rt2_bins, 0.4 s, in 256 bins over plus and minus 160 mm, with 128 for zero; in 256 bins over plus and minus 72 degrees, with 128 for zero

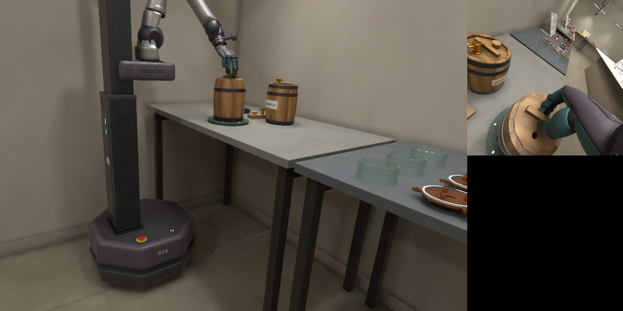R 346 -240 1019, 8 -1 -100, 2 -100 1, 9, tips 15 34 124, 24 58 125, 7 58 125, -10 43 56, -22 42 51. Base. Camera -486 -1409 1073, 57 76 -29, 81 -58 6

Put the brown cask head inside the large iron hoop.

0 129 128 121 128 128 128 255 128 128 128 128 128 128 128 128 128 128 128 128 128 128 128 128 128 128
